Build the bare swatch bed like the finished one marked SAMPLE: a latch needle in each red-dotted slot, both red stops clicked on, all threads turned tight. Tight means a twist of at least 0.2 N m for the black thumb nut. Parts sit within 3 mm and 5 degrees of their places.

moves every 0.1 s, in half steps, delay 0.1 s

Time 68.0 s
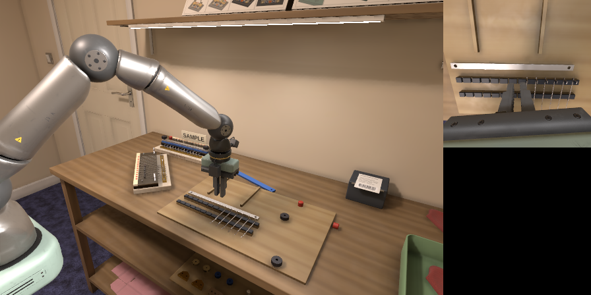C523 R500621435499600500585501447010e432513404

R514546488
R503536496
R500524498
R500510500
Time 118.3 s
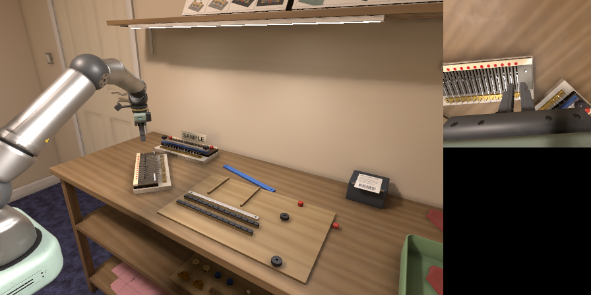C523 R411606530500600500476500597010e407522443

B500478501
B500466501
B500456501
B500448501
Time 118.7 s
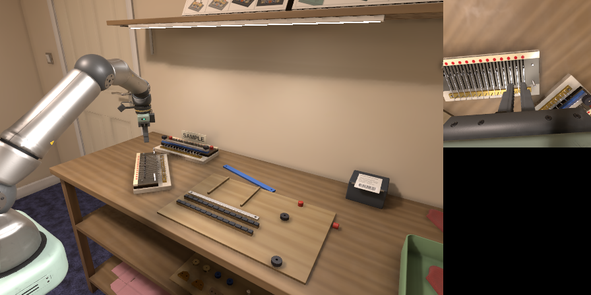C523 R420606523500600500476500597010e417522435

B500442502
B501438502
B501435502
B499435502
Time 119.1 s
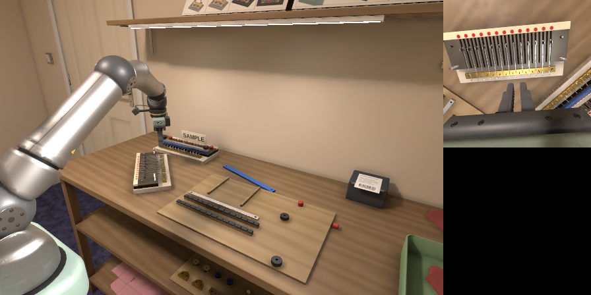C523 R441606509500600500475500597010e440522420

B499438502
B500442501
B500448501
B500456501
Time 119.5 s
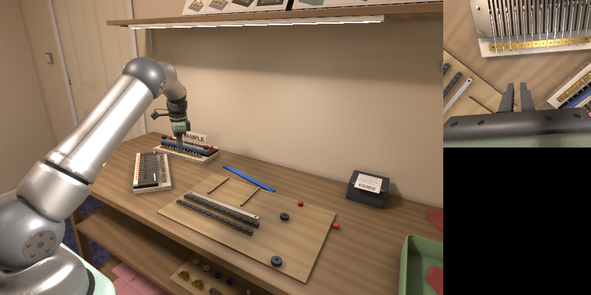C523 R462606494500600500475500597010e461522406

B500467501
B500478501
B500489500
hold
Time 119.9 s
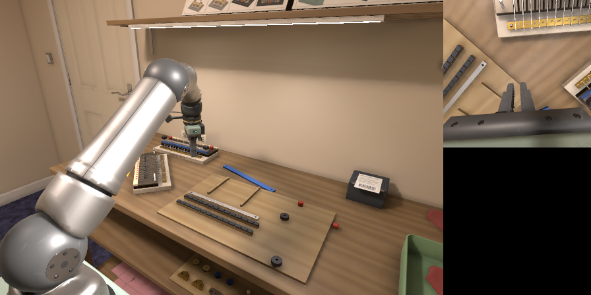C523 R473606487500600500475500597010e469522400

hold
hold
hold
hold
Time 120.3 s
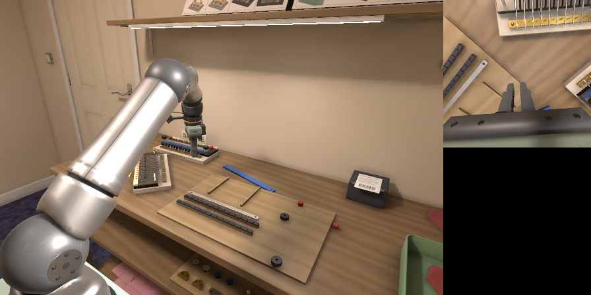C523 R473606487500600500475500597010e469522400

R502500500500502500529
R513498496500510500500
R526494491500520500500
R550488485500536500500
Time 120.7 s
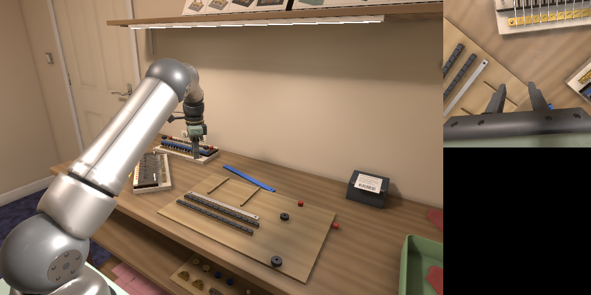C523 R476605486500600500482500598039e470522399

R573484479500554500500
R594482472500570500500
R607478469500580500500
R614476466500584500500
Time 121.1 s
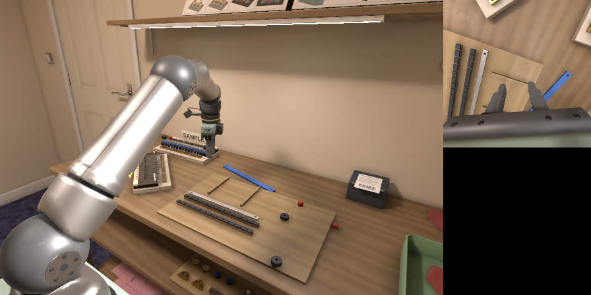C523 R495601480500600500532500595039e474520395

R614478466500584500500
R601480470500576500500
R588482473500566500500
R573486479500554500500
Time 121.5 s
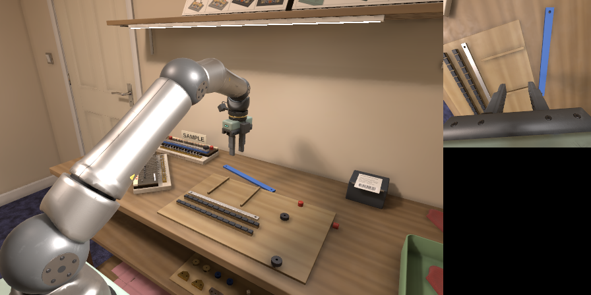C523 R518597474500600500579500561039e480522393

R558490482498542500500
R537492488498526500500
R524496492500512498500
R513498496
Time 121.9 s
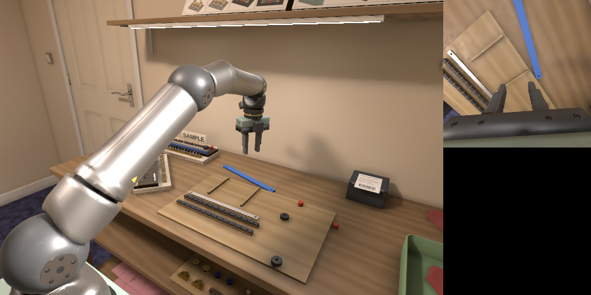C523 R527595471500600500591500542039e482525393

hold
R500500500500500500500
hold
hold
R500508510
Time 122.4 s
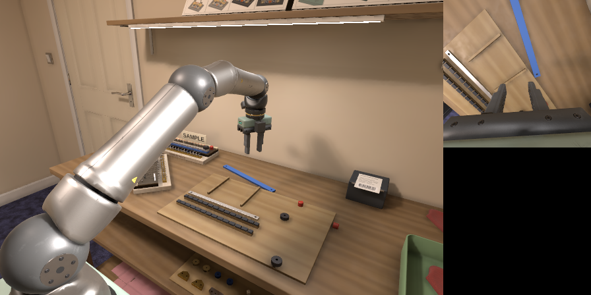C523 R528595471500600500591500542039e483525393

R500516520500502500500
R504532535502510498500
R506544548507522495540
R509556563516544493500
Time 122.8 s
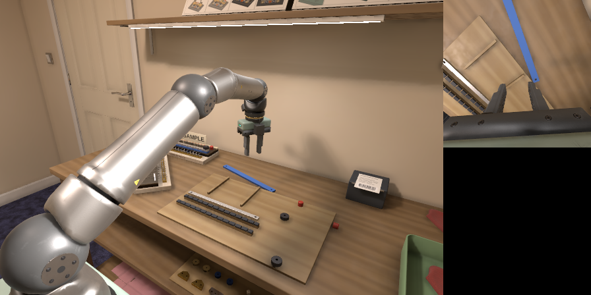C523 R528601478502600502594498534054e483533398

R511562573524564490500
R513564575530572491500
R513564575534572494500
R514562570535568496500
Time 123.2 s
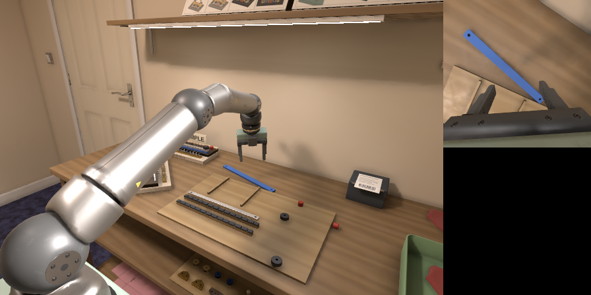C523 R531615494513597519598491483079e480541405

R513560563535562498500
R509556550530550501500
R506552536522536502500
R505546519512518502500
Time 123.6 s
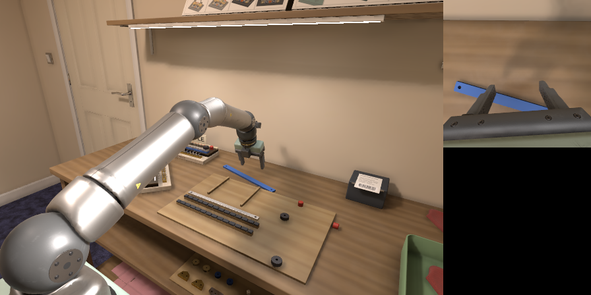C523 R533628505522592532584499446079e478549410

R501538508
R502528500
R500518500500500498500
hold
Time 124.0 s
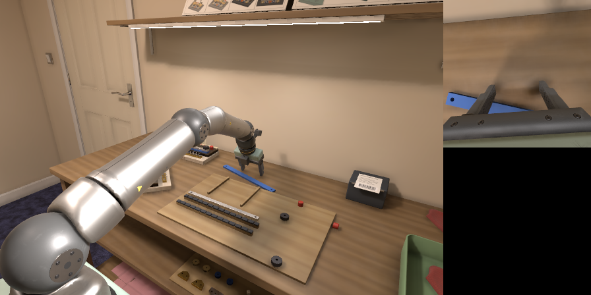C523 R533634506523591533583500444079e478553411

hold
hold
R500500500
hold
R495500493497500504500
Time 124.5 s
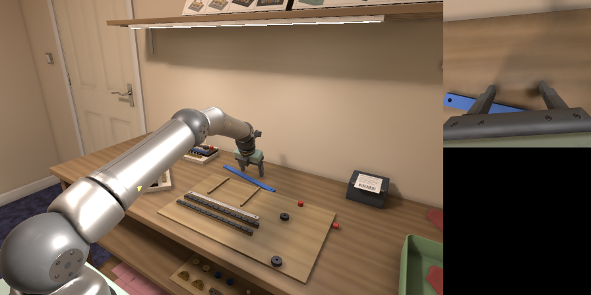C523 R533634506523591533583500444079e478553411

R489500484493500507500
R486502477488500508500
R482502474486500508500
R482502474486500510500
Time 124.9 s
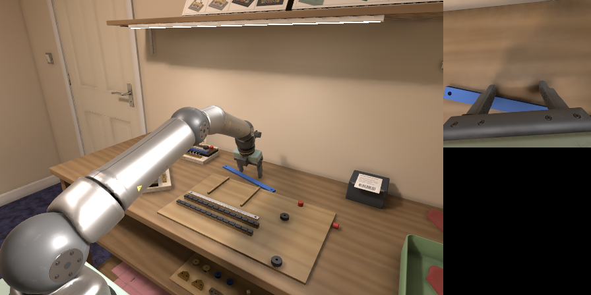C523 R530635501518595526583500444079e478551410

R482502474486500510500
R484502477488500508500
R485500481491500506500
R492500488
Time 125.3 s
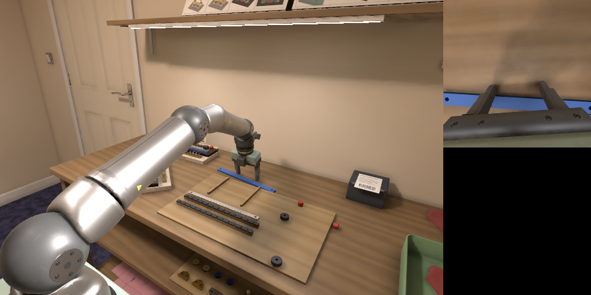C523 R526635496512598518583500444080e478550410

R499502496498500502500
R500500500
hold
hold
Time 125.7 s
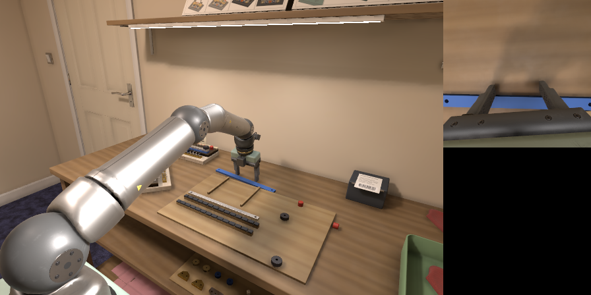C523 R526635496511598517583500444079e478550410

hold
R500490500
R500478500
R500462500
R500454500
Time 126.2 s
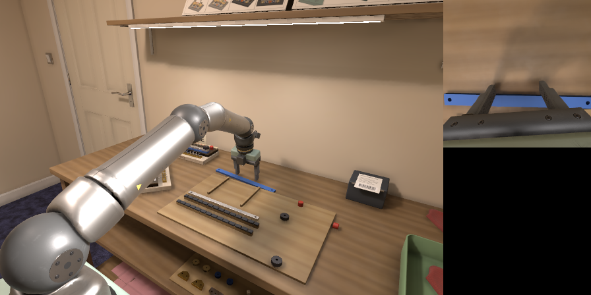C523 R526632496511598517583500444079e478548409

R500458500
R500472500
R500488500
hold
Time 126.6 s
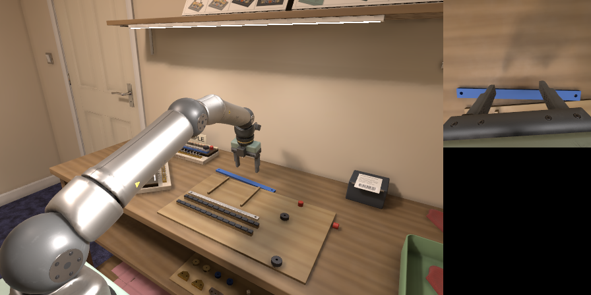C523 R526624496511598517583500444079e477545409

hold
hold
B500505500
B500518500
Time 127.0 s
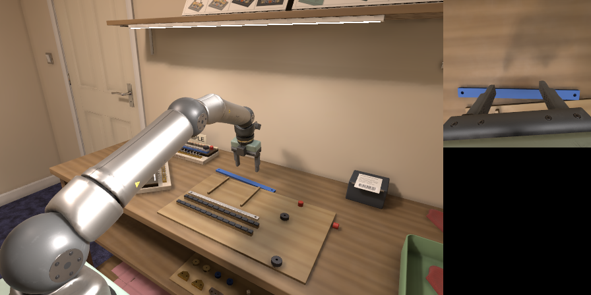C523 R526624496511598517583500444079e477545409

B500533500
B500544500
B501545500
B501538500
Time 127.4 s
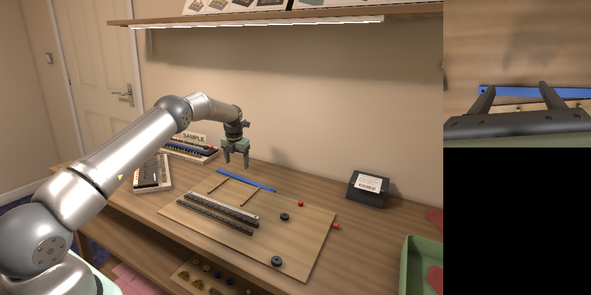C523 R511624506511598517583500444079e463545419

B500523500
hold
hold
hold
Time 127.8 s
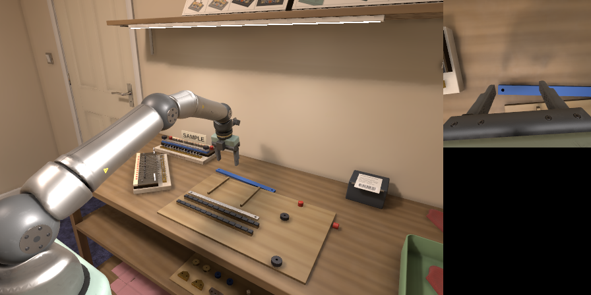C523 R507624509512598517583500444079e458545422

hold
hold
hold
R505500493494472497460
R511500484489442494460
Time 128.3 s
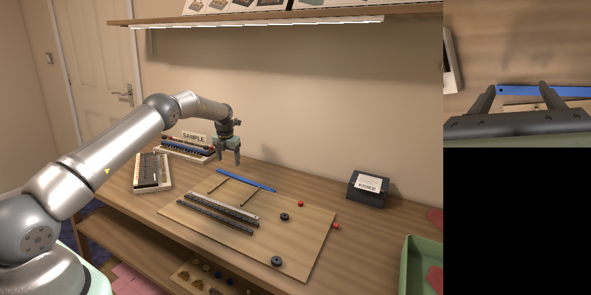C523 R507624509511598517585499447079e459546422

R514500476487426492460
R513502476485418493485
R515502474485416493500
R516506477485414493500
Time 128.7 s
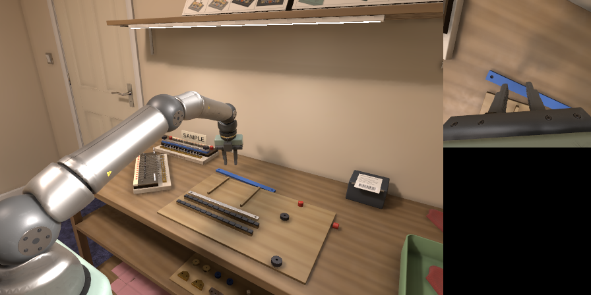C523 R510624504508599512600491502032e463546419

R516506477487414496500
R514510476488416498500
R515518474490426498500
R512526478492442499500
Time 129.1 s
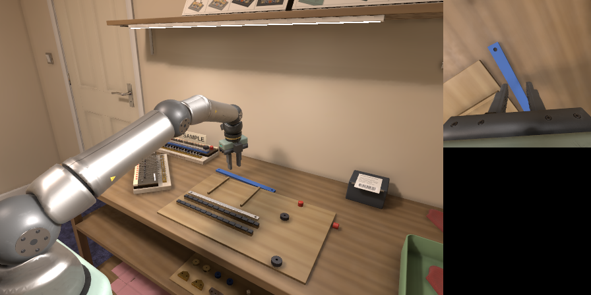C523 R514626499505600507578491562032e467549417

R508536487494468499500
R505538495498490500500
R502532498
R500520498
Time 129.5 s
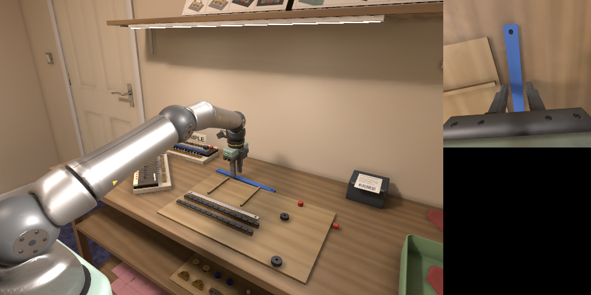C523 R515633496504600505564493577032e469553417

R500508500
hold
hold
hold
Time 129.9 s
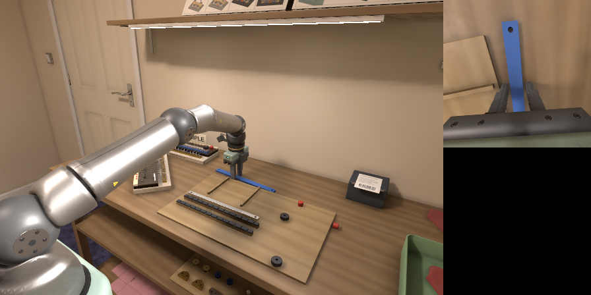C523 R515635496505600505564493576032e469554417

hold
hold
R500500498
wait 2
R502500500
hold
R500500500500500500468
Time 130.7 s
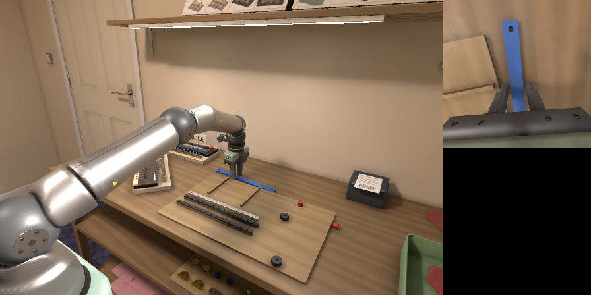C523 R516635496505600505564493576032e469554417

hold
hold
hold
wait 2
R500486500
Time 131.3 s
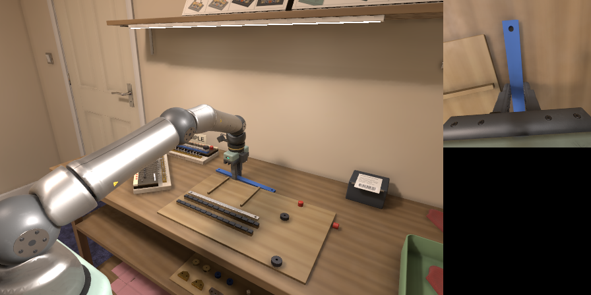C523 R515635496505600505564493576022e469553417

R500468502
R498444502
R489424502500504500500
R464410506500512502500
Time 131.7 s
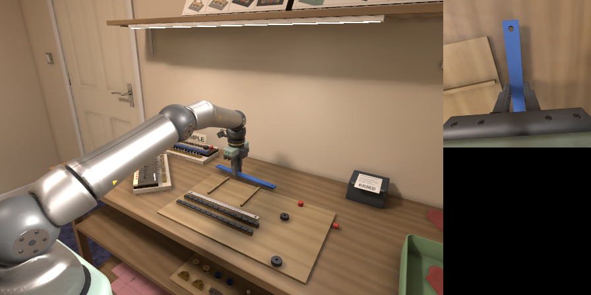C523 R515626496505600505565493576022e468548416

R437412513499518504500
R409434520497522504500
R390460523498522502500
R380482525498522502500
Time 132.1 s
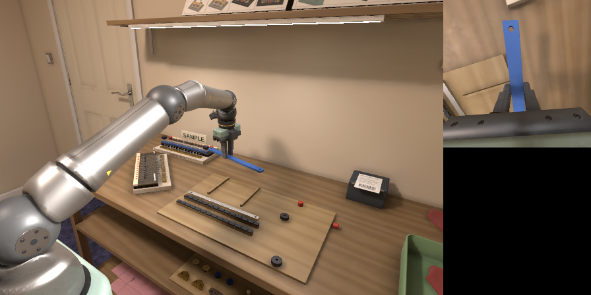C523 R499610499503600504575495566022e458534416

R380492525499522504500
R380500525499522504500
R380498525498522502500
R377500526498522502500
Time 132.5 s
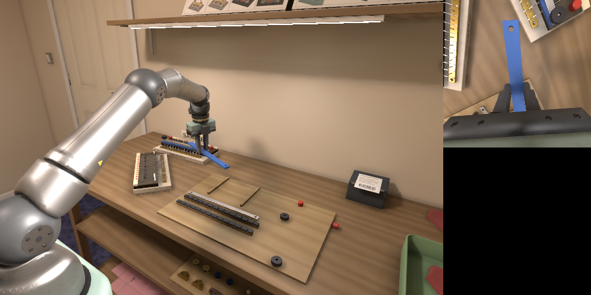C523 R473608505502600503585497552022e446528419

R380500525497522504500
R380500525497522504500
R382502525500522502500
R392510523500520502500
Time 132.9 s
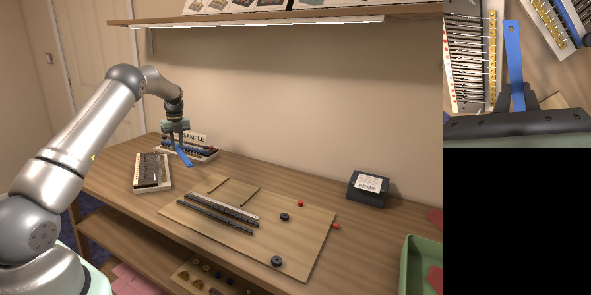C523 R446608510501600501593499537022e433527423

R409516518498516502500
R432524514498510502500
R451530511500506500500
R475528506
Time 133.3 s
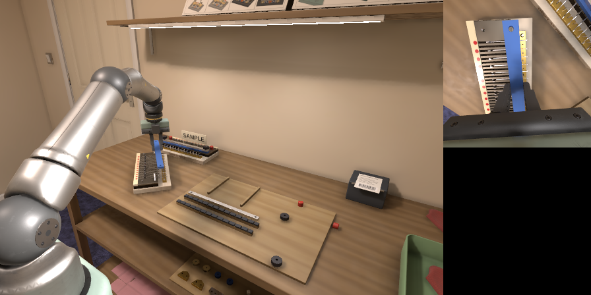C523 R428613514500600500596500527022e425530427

R489522502
R498512500
hold
hold
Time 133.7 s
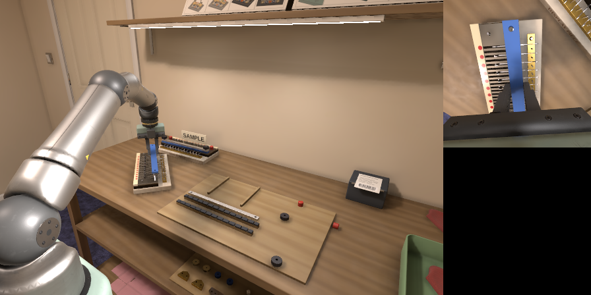C523 R425617514500600500596500526022e425532428

hold
hold
R502500500500502500500
R502502500500504502500
R502506500500504502500
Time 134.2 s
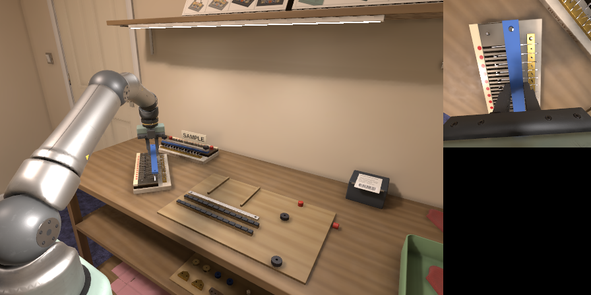C523 R426617514500600500597500525022e425532428

R502508500
R500510500
R500510500
R500510500
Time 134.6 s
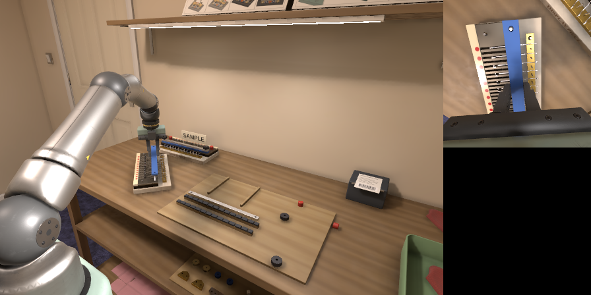C523 R426619514499600500597501524022e425533428

R500510500
R500512500
R500510500
R500510500
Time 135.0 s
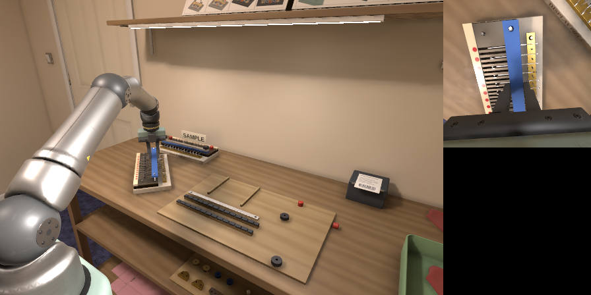C523 R426621514500600500597501524022e425534429

R500510500
R500510500
R500510500
R500510500
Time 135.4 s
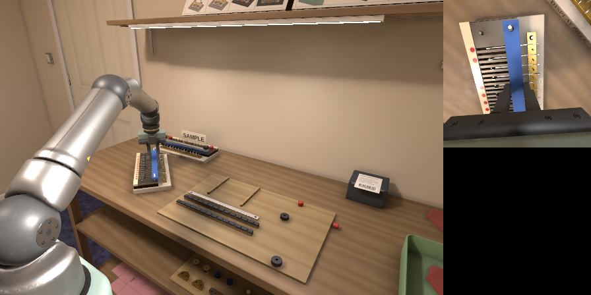C523 R426624514500600500597500524022e425535429

R500510500
R500508500
hold
R500502500
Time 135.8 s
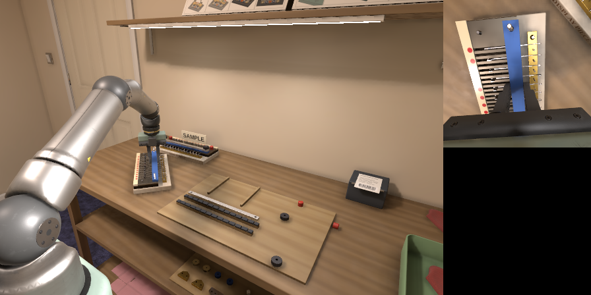C523 R426625514500600500597500524022e425535429

hold
hold
R500502500500500500510
R500502500500500500507
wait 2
